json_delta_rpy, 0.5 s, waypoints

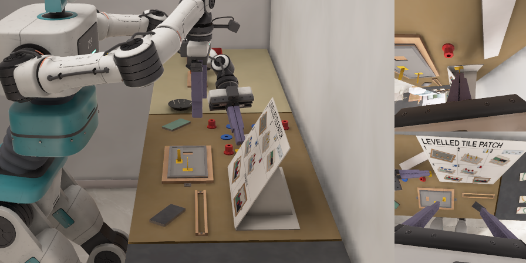R 436 -62 249, 0 0 -100, 0 -100 0, 128. L 535 131 66, 24 -75 -62, 95 30 0, 1. Base. Camera 577 -1612 822, -9 92 -39, 100 9 -1

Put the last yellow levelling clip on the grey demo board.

{"right": {"position": {"x": 0.0, "y": -0.1, "z": 0.0}}, "left": {"position": {"x": -123.8, "y": 14.1, "z": -0.2}, "rotation": {"roll": 0.0, "pitch": 0.1, "yaw": -9.8}, "grip": 0.00}, "base": {"forward": -0.2, "left": 0.0, "turn_left": 0.0}}
